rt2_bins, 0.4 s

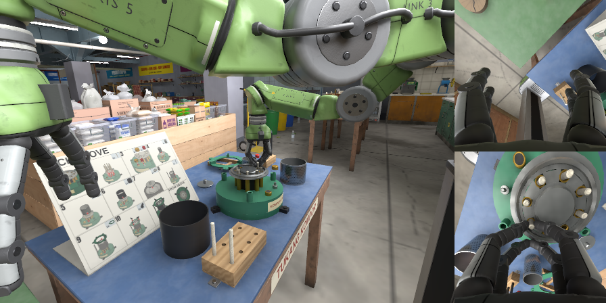R 442 -207 903, 0 0 -100, 84 55 0, 4, tips 18 -7 146, 18 12 146, -18 4 146, -18 -7 146. L 383 472 1059, 0 0 -100, 64 -77 0, 126, tips 18 74 147, 18 -74 147, -18 -74 147, -18 74 147. Base. Camera 111 544 1186, 51 -82 -28, -85 -52 -4

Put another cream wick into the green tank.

0 126 141 155 128 128 128 238 128 119 131 128 141 132 128 139 133 128 117 132 128 128 128 128 128 128 0 128 128 128 128 128 128 128 128 128 128 128 128 128 128 128
